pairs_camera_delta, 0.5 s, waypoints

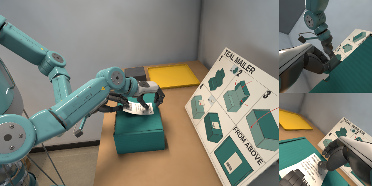R 45 41 704, 22 69 69, 89 -43 14, 23, tips 15 28 124, 21 66 125, 5 66 125. L -54 48 701, 93 20 30, -33 81 48, 0, tips 15 -42 123, 21 -53 124, 4 -53 125. Base. Camera 512, -9 -85 -52

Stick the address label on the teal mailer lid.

R: position x=+1 y=+15 z=+10 rotation rx=+0.1 ry=+0.1 rz=-0.1 thumb thumb_x=+0 thumb_y=+0 thumb_z=+0 index index_x=+0 index_y=+0 index_z=+0 middle middle_x=+0 middle_y=+0 middle_z=-1 | L: position x=+0 y=+0 z=+0 thumb thumb_x=+1 thumb_y=-11 thumb_z=-4 index index_x=-1 index_y=+8 index_z=-3 middle middle_x=+0 middle_y=+4 middle_z=-2
